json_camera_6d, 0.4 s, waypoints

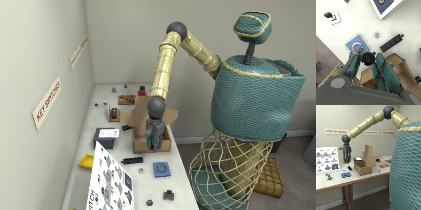R -20 204 1032, -6 86 50, -74 -38 56, 35. Base. Camera 850, 5 -86 -50
{"arm": {"position": [-0.020, 0.204, 1.032], "rotation": [-0.670, 0.341, -0.660, -0.740, -0.377, 0.557], "gripper": 0.035}, "base": [0.000, 0.000, 0.000]}

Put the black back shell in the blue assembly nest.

{"arm": {"position": [0.025, 0.282, 1.047], "rotation": [-0.750, 0.296, -0.591, -0.659, -0.407, 0.633], "gripper": 0.031}, "base": [0.000, 0.000, 0.000]}
